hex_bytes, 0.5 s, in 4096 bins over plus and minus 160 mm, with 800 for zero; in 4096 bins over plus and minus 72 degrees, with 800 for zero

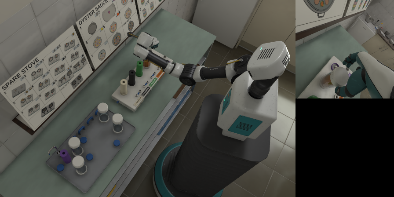R 100 1286 1114, 0 100 0, 43 0 90, 66, tips 15 6 125, 24 87 125, 6 88 125, -10 40 64, -21 38 58. Base. Camera 1485, 6 86 51, 100 -8 0

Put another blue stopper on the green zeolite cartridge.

4EA72077C8018036414FC80080080080080080080080080080180080D7FB80E809800800800
